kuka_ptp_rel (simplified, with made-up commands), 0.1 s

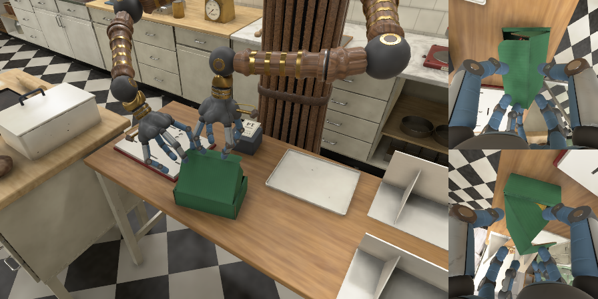R joints 57 76 -107 90 110 -53 -131, 695 -210 173, 2 59 -80, -89 38 26, 102, tips 0 -61 179, 61 0 179, 0 61 178, -61 0 179. L joints 18 76 -97 100 66 -83 -45, 643 -83 220, 17 -3 -98, 64 76 8, 79, tips 0 50 179, 50 0 179, 0 -49 179, -49 0 179. Torso joints 522. Base. Camera 1333 276 863, -69 -33 -65, -41 91 -3

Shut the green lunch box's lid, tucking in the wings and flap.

R: PTP_REL {A1 -0.05, A2 0.01, A3 -0.02, A4 0.01, A5 -0.04, A6 0.04, A7 0.07}
R: GRIP(99.3)
L: PTP_REL {A1 -0.97, A2 -0.24, A3 -0.65, A4 -0.90, A5 -0.37, A6 0.09, A7 0.51}
L: GRIP(79.4)
